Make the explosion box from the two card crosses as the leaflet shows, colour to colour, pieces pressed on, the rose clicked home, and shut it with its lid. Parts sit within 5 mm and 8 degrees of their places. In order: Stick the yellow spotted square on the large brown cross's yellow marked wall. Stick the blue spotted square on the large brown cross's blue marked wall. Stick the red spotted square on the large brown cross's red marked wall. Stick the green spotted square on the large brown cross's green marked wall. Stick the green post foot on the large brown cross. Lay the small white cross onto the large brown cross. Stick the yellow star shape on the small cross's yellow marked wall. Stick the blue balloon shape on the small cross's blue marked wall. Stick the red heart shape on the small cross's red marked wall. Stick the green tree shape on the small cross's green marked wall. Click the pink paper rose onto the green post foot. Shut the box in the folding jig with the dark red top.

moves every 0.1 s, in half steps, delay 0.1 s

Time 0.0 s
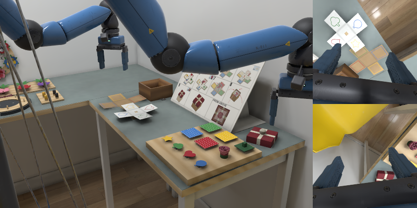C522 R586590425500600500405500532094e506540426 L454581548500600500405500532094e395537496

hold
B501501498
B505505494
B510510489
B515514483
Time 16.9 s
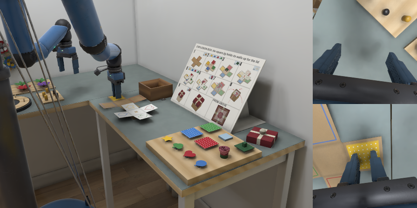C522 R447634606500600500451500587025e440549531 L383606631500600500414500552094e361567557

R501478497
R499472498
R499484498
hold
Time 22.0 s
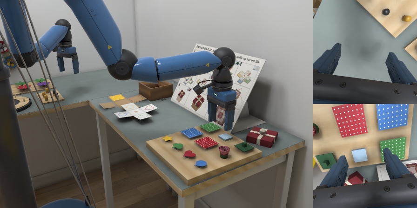C522 R549618485500600500452500588074e469561480 L383606631500600500414500552094e361567557

R407506526
R436514518
R469520510
R491514504
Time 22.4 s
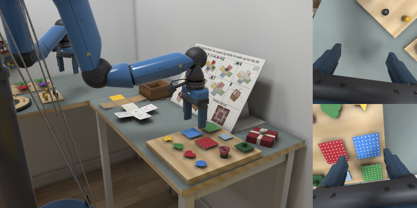C522 R529619491500600500452500588074e450566479 L382606631500600500414500552094e361567557

hold
hold
hold
hold
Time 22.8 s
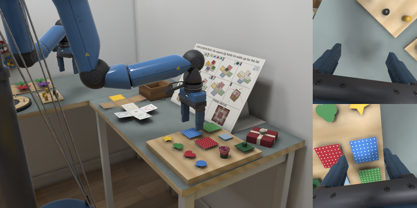C522 R528620491500600500452500588074e449566479 L383606631500600500414500552094e361567557

hold
R500520500500500500493
R500538500
R500538500
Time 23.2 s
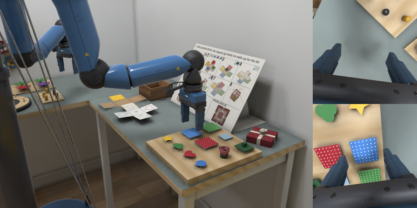C522 R528621491500600500452500588074e449566479 L383606631500600500414500552094e361567557

R500528500
R500514500
hold
hold
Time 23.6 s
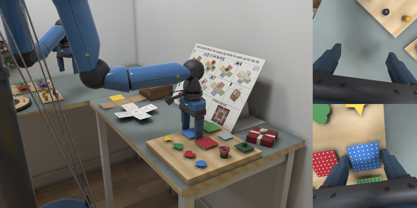C522 R528629491500600500452500588067e449566479 L383606631500600500414500552094e361567557

hold
hold
R499500498500500500497
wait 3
R500498500500500500497
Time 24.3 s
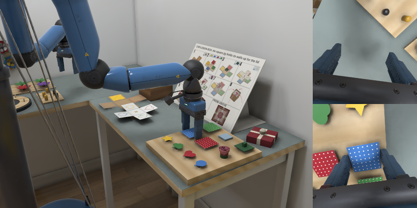C522 R528629491500600500452500588064e449566479 L383606631500600500414500552094e361567557

hold
R500500500500500500497
hold
R500500500
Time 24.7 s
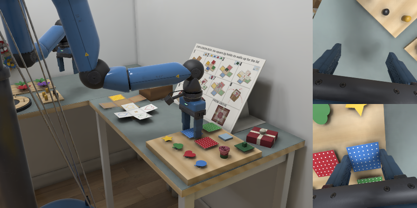C522 R528628491500600500452500588060e449566479 L383606631500600500414500552094e361567557

hold
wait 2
R500474500
R494450507
R467446532
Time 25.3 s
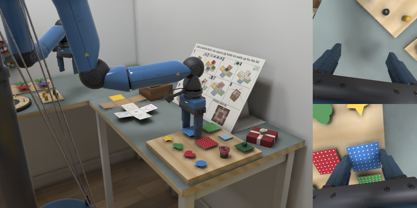C522 R528625492500600500452500588060e449566479 L383606631500600500414500552094e361567557

R440458560
R424476575
R418492581
R417500584
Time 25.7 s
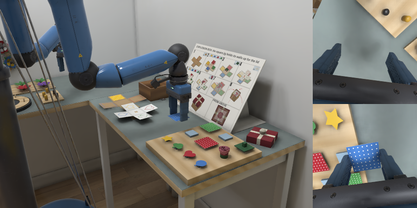C522 R514617505500600499452501588060e441567479 L383606631500600500414500552094e361567557

R419502583503498501500
R419502583
R417502584
R415500585
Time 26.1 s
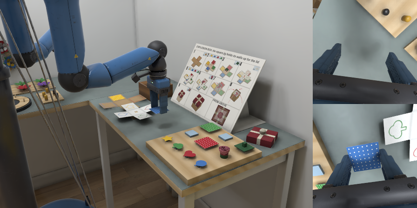C522 R497617523500600500451500587060e433567476 L383606631500600500414500552094e361567557

R417500584
R417500584
R417500584
R417502584
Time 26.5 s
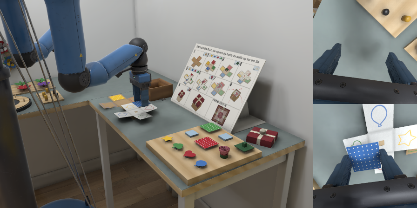C522 R478617541501600500451501587060e434567475 L383606631500600500414500552094e361567557

R417500584501498502500
R415500585
R415500585
R417500584
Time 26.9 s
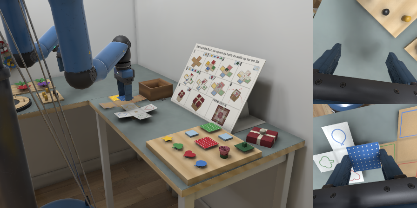C522 R460617560501600499451501587060e437567482 L383606631500600500414500552094e361567557

R419502583
R423510577
R434520567
R460530541
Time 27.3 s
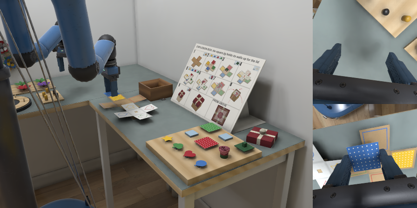C522 R443619577500600499451501587060e437565496 L383606631500600500414500552094e361567557

R484532515
R494522502
hold
R500500500
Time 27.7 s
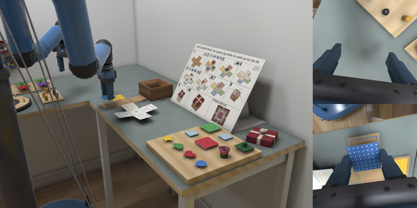C522 R440624580500600500451500587060e436564501 L383606631500600500414500552094e361567557

hold
R500502500
R500516500
R500530500
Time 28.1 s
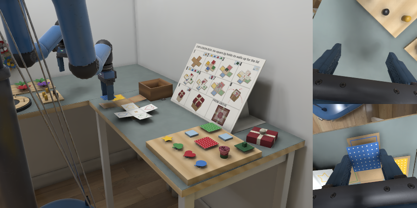C522 R440624580500600500451500587060e436564501 L383606631500600500414500552094e361567557

R500538500
R498538501
R498530501
R501518502
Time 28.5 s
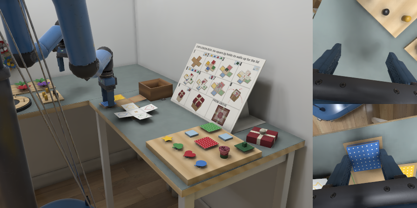C522 R440633580500600500451500587060e436564501 L383606631500600500414500552094e361567557

R500508500
hold
hold
hold
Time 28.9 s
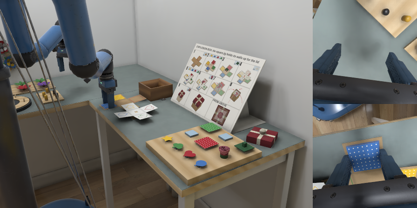C522 R440635581500600500451500587060e436564502 L383606631500600500414500552094e361567557

R500498500500500500505
hold
hold
hold
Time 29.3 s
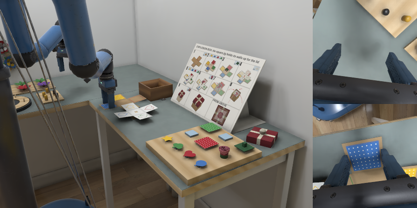C522 R440635581500600500451500587065e436564502 L383606631500600500414500552094e361567557

R500494500
R500484500
R500484500
R500492500
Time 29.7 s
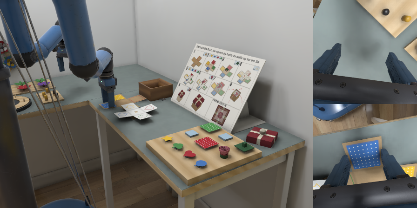C522 R440633581500600500451500587065e436564501 L383606631500600500414500552094e361567557

hold
hold
R500498500500500500460
hold
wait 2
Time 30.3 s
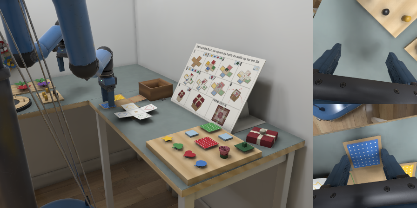C522 R440632581500600500451500587064e436564501 L383606631500600500414500552094e361567557

hold
hold
hold
hold
R500504500
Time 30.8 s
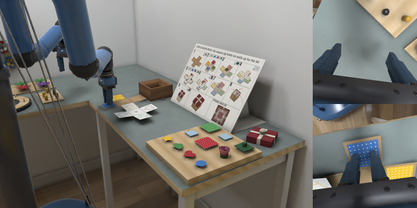C522 R440632581500600500451500587025e436564501 L383606631500600500414500552094e361567557

R500514500
R500518500
R500514500
R500500500
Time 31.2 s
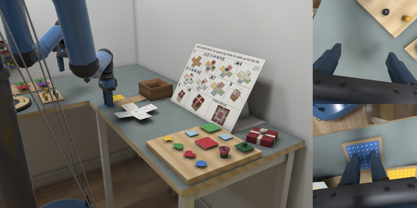C522 R440635581500600500451500587025e436564502 L383606631500600500414500552094e361567557

R500478500
R500470500
hold
hold
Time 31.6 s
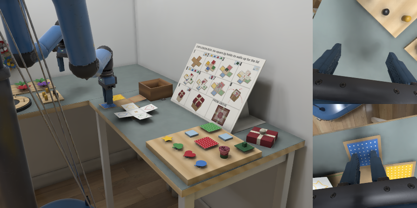C522 R440631581500600500451500587025e436564501 L383606631500600500414500552094e361567557

hold
R500474500500500500540
R505448496500500500540
R522438474500502500540
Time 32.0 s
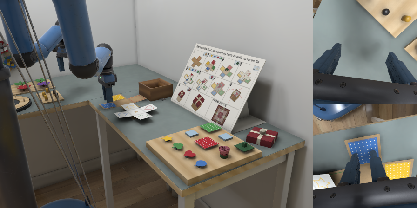C522 R440627581500600500451500587026e436564501 L383606631500600500414500552094e361567557

R545442450500502500540
R563464430500500500527
R572488420
R576500414
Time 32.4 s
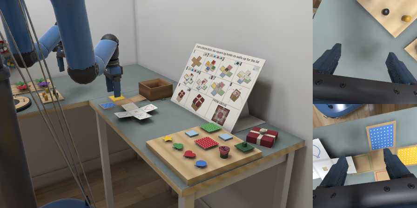C522 R448617571500600501451499587075e437566492 L383606631500600500414500552094e361567557

R576502414
R577502416
R577502416
R576502414
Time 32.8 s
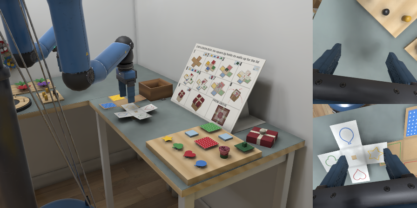C522 R467617551499600501451499587074e436567479 L383606631500600500414500552094e361567557

R578502414
R578500414
R577500416
R577502416
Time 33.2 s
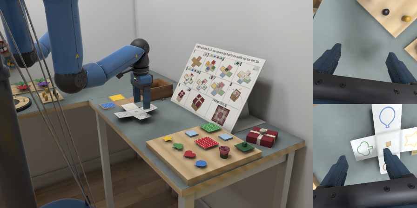C522 R484617532499600501451499587074e432567473 L383606631500600500414500552094e361567557

R578502414497502499500
R578500414
R577500416
R577502416
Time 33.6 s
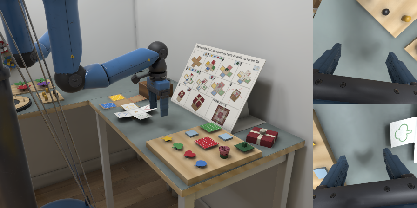C522 R500617514499600501452499587074e431567475 L383606631500600500414500552094e361567557

R578502414
R578500414
R578500414
R576500414
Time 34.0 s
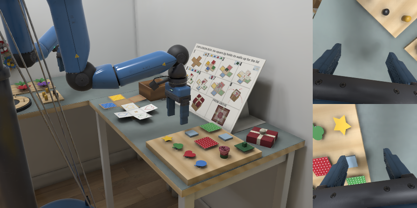C522 R517617496499600501452499587074e439567478 L383606631500600500414500552094e361567557

R576500414
R572502420
R563506430
R545512450
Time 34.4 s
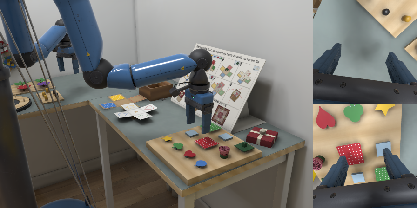C522 R533618478499600501452499587074e452566477 L383606631500600500414500552094e361567557

R526516473
R510512487
hold
hold
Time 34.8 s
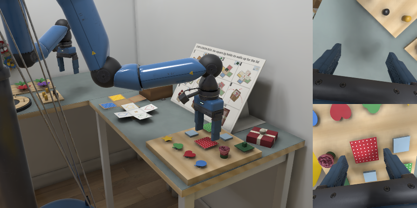C522 R538620472499600500452499588074e459564476 L383606631500600500414500552094e361567557

hold
R501520502499500498493
R501538502
R498538501
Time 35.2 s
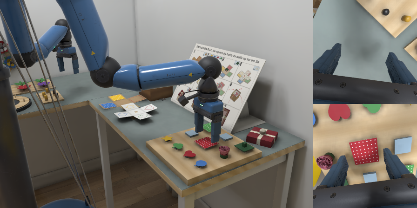C522 R538622473500600500452500588074e458564476 L383606631500600500414500552094e361567557

R500528500
R498514501
R500502500
hold
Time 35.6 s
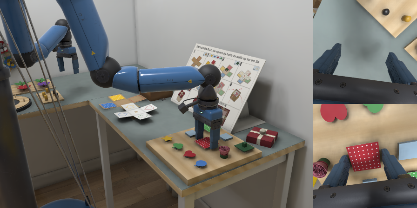C522 R538628473500600500452500588067e458564476 L383606631500600500414500552094e361567557

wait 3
R500500500500500500497
hold
hold
R499500498500500500497
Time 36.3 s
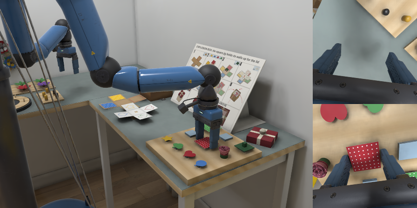C522 R538628473500600500452500588064e458564476 L383606631500600500414500552094e361567557

hold
R498500501500500500497
hold
hold
